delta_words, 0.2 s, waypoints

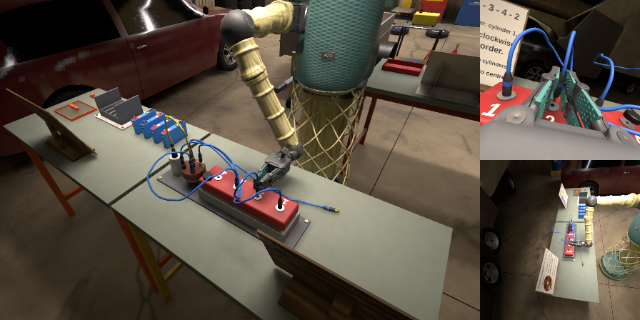R 45 646 674, -59 -1 -81, -81 0 59, 14. Camera 815, -2 63 78, 100 4 0

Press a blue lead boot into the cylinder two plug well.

R down 10 near 1 tipnear 1 close 14
